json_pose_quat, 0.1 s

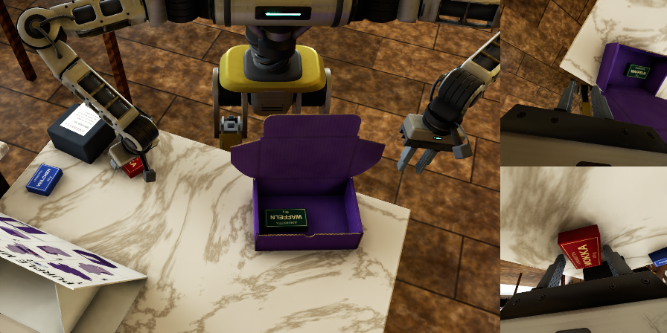R 217 -375 20, -37 -33 -87, 66 -75 0, 71. L 370 272 183, 8 -17 -98, -2 -99 17, 30. Base. Camera 984 -91 987, -61 2 -80, 1 100 2
{"right": {"position": [0.217, -0.375, 0.020], "rotation": [0.092, 0.903, 0.343, -0.242], "gripper": 0.071}, "left": {"position": [0.370, 0.272, 0.183], "rotation": [0.086, 0.995, -0.004, 0.043], "gripper": 0.030}, "base": [0.000, 0.000, 0.000]}

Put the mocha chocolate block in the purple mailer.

{"right": {"gripper": 0.069}}
